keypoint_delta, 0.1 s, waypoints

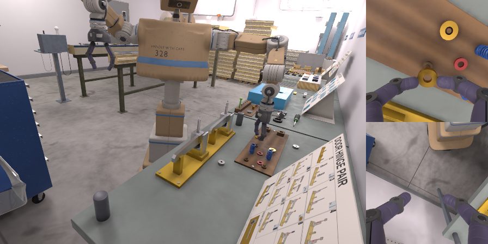R -340 164 864, 0 100 0, 99 0 -13, 50, tips 0 -33 146, 0 33 147. L 395 434 817, 0 100 0, -8 0 -100, 24, tips 0 21 130, 0 -19 131. Base. Camera 1311, 3 42 91, 100 -8 0

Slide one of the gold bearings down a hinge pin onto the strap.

R500500500504500499495500500t500499499i500500500 L483453514501500517499500487t500497499i500503499 B500500500
